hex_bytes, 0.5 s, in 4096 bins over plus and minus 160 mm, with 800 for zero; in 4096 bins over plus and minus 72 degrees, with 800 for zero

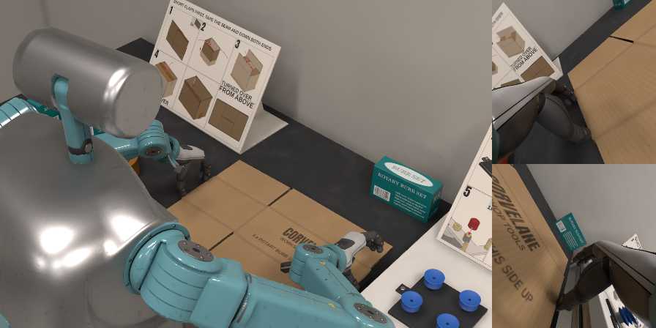R 256 1167 1068, 49 86 14, 50 -40 77, 84, tips 13 -2 125, 21 96 125, 4 97 125. L -130 1187 1363, 4 100 -3, -62 0 -78, 62, tips 14 -9 125, 21 -86 125, 4 -86 125. Base. Camera 1984, 0 64 77, 100 0 0

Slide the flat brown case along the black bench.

8317A47C78008008002048177FD7FD8008008008008008007C585E7F4800800800583800800800800800800800800800800800800
